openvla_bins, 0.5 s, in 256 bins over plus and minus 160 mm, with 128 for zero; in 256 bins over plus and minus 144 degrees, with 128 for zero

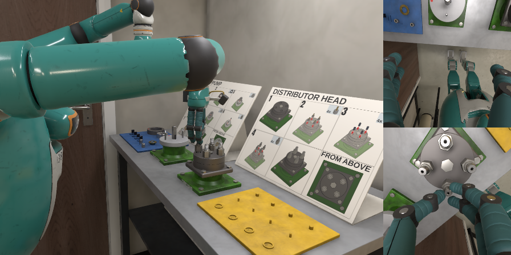R 18 29 828, -3 97 25, -30 23 -93, 3, tips 0 -11 146, 12 12 148, -12 8 147. L -156 -146 934, -2 97 24, 49 22 -85, 126, tips 0 75 145, 12 -74 147, -12 -74 147. Base. Camera 355, 2 -97 -23

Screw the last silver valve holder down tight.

129 128 128 128 142 131 0 128 131 126 128 121 126 128 126 126 128 128 128 128 128 128 255 128 128 128 128 128 128 128 128 128 128 128 128
